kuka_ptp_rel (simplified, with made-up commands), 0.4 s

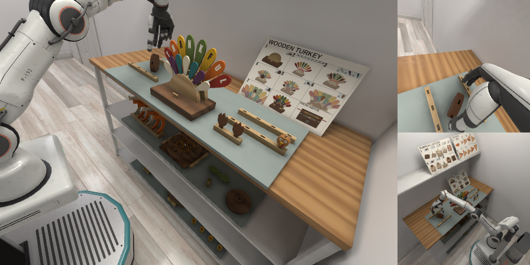R joints -21 44 39 -5 88 -49, 716 360 1005, -21 3 -98, 68 72 -12, 117, tips 21 -3 177, 34 136 178, 9 136 178, -14 57 94, -31 56 85. Torso joints 364. Base. Camera 245 -550 1297, 54 54 -65, 78 -62 12

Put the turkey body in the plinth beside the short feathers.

PTP_REL {A1 0.05, A2 -0.26, A3 1.28, A4 0.33, A5 -0.72, A6 -0.64}
GRIP(116.9)
